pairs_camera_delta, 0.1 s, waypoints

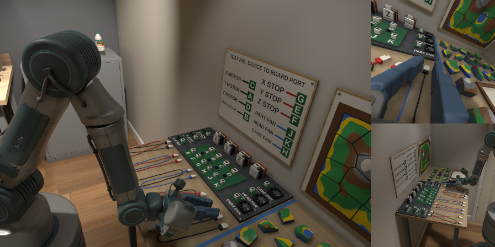R 83 263 732, 89 21 40, 31 36 -88, 22. Base. Camera 628, 5 -87 -49

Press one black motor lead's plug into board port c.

position x=+6 y=+8 z=+7 rotation rx=+0.7 ry=+0.3 rz=+0.0 | base forward=+0 left=+1 turn_left=+0.0
